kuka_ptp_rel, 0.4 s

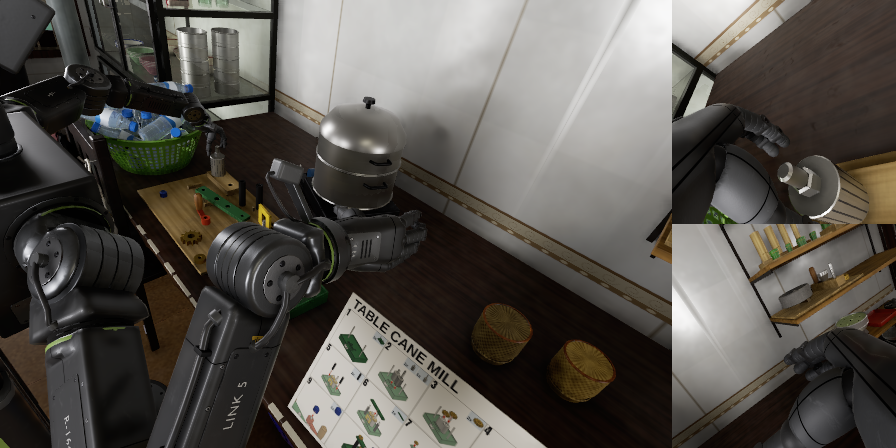R joints 136 123 -81 136 81 -67 92, 341 -441 496, 81 48 -33, 53 -84 10, 81, tips 13 -10 103, 18 89 104, 3 90 105, -11 90 102, -24 88 86. L joints 94 45 -120 53 86 -37 37, 682 436 135, 0 1 -100, -95 -32 0, 67, tips 12 1 105, 20 -79 106, 5 -79 105, -9 -34 55, -18 -32 50. Torso joints 683. Base. Camera -3 -618 752, 66 46 -59, 65 -75 14

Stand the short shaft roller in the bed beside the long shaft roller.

R: PTP_REL {A1 -0.01, A2 0.09, A3 -0.10, A4 0.07, A5 -0.06, A6 0.09, A7 -0.01}
L: PTP_REL {A1 -0.93, A2 -0.82, A3 -1.87, A4 -1.27, A5 1.54, A6 2.23, A7 0.48}
L: GRIP(67.0)
